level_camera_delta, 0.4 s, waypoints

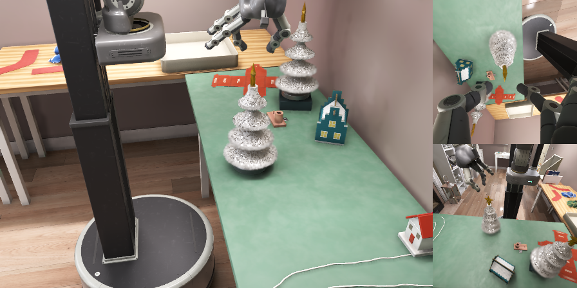R 102 364 1025, -3 94 34, -100 -6 7, 50, tips 0 -38 176, 30 125 157, 0 35 178, -30 124 157. Camera 793, -1 55 83, 100 2 0

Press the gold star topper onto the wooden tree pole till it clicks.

done
